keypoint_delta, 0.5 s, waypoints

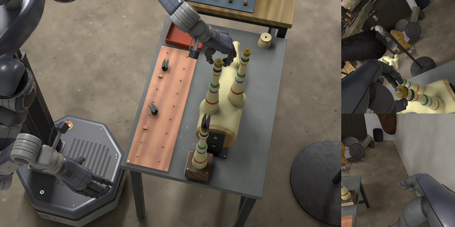R -204 1404 556, 35 87 36, 72 0 -70, 96, tips 15 -12 123, 21 106 124, 4 106 125, -13 107 122, -28 104 102. L 171 1371 929, 1 100 3, -100 1 2, 28, tips 14 -25 124, 24 -68 125, 6 -68 125, -10 -40 66, -21 -39 60. Base. Camera 1847, 1 88 47, 100 -1 0

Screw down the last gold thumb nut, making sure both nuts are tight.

R501501499 L501500499506500500495500500t501495500i500505500m500505500r500500500l500500501 B500500500
